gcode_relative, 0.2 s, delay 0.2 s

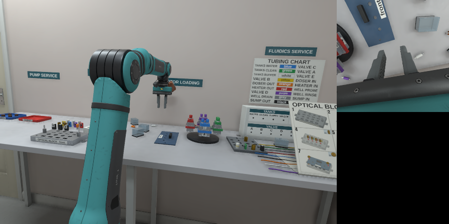R 699 -238 172, 0 -1 -100, 35 94 -1, 30. Base. Camera -320 -126 312, 97 -15 -17, -14 -99 5

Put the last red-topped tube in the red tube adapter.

G91 G1 X21.2 Y52.1 Z-2.8 A0.2 B0.1 C-1.7 S30.1
